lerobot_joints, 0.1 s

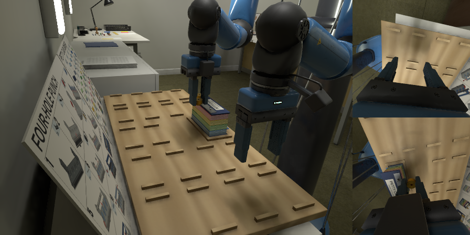R joints -41 7 102 0 -110 -49, 378 41 132, 0 0 -100, 100 0 0, 24. L joints 16 -7 116 0 -109 -106, 369 301 120, 0 0 -100, 100 0 0, 68. Torso joints 710. Base. Camera 667 635 372, -32 -85 -41, -94 34 3
{"right_j1.pos": -40.6, "right_j2.pos": 7.2, "right_j3.pos": 102.4, "right_j4.pos": 0.3, "right_j5.pos": -109.7, "right_j6.pos": -49.2, "right_grip.pos": 25, "left_j1.pos": 16.4, "left_j2.pos": -7.4, "left_j3.pos": 116.5, "left_j4.pos": 0.0, "left_j5.pos": -109.3, "left_j6.pos": -106.3, "left_grip.pos": 72, "t1.pos": 710.3, "forward.pos": 0.0, "left.pos": 0.0, "turn_left.pos": 0.0}

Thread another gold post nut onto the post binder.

{"right_j1.pos": -41.2, "right_j2.pos": 6.6, "right_j3.pos": 103.1, "right_j4.pos": 0.3, "right_j5.pos": -109.8, "right_j6.pos": -48.6, "right_grip.pos": 16, "left_j1.pos": 16.4, "left_j2.pos": -7.4, "left_j3.pos": 116.5, "left_j4.pos": 0.0, "left_j5.pos": -109.3, "left_j6.pos": -106.3, "left_grip.pos": 72, "t1.pos": 710.3, "forward.pos": 0.0, "left.pos": 0.1, "turn_left.pos": 0.0}
